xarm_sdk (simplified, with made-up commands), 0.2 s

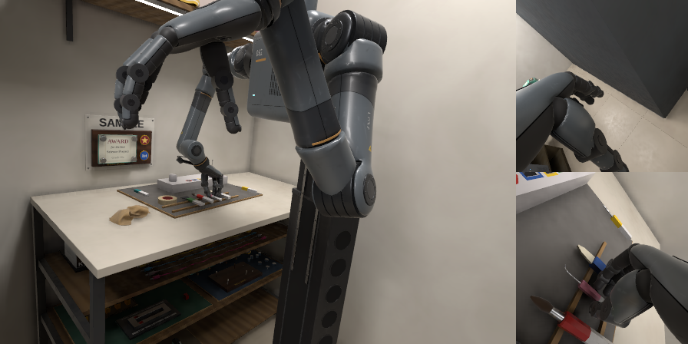R 93 -473 35, -9 17 -98, -90 -43 1, 18, tips 17 30 123, 25 64 125, 6 64 125, -13 40 66. L 421 358 384, 1 0 -100, -100 0 -1, 96, tips 17 13 122, 29 -106 123, 6 -107 125, -18 -107 121. Base. Camera 502 704 402, -46 -87 -20, -89 44 11
right.set_servo_cartesian([92.7, -473.3, 35.2, 179.7, 11.0, -64.5])
right.set_gripper_position(159)
right.move_thumb(16.9, 29.6, 123.4)
right.move_index(25.0, 64.0, 124.9)
right.move_middle(5.6, 64.1, 124.7)
right.move_ring(-13.1, 40.2, 66.3)
left.set_servo_cartesian([420.9, 358.0, 384.3, -179.7, -0.2, -89.9])
left.set_gripper_position(850)
left.move_thumb(16.9, 12.7, 121.9)
left.move_index(29.1, -106.0, 123.5)
left.move_middle(5.6, -106.9, 124.6)
left.move_ring(-18.0, -107.0, 121.0)
base.move(0.0, 0.0, 0.0)

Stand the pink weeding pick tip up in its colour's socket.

right.set_servo_cartesian([92.8, -473.4, 32.1, 179.7, 11.0, -64.5])
right.set_gripper_position(162)
right.move_thumb(17.0, 29.0, 123.4)
right.move_index(24.7, 64.2, 124.9)
right.move_middle(5.6, 63.8, 124.7)
right.move_ring(-13.2, 40.2, 66.4)
left.set_servo_cartesian([421.0, 358.2, 384.1, -179.7, -0.2, -89.9])
left.move_thumb(16.8, 12.6, 122.0)
left.move_index(29.1, -105.9, 123.5)
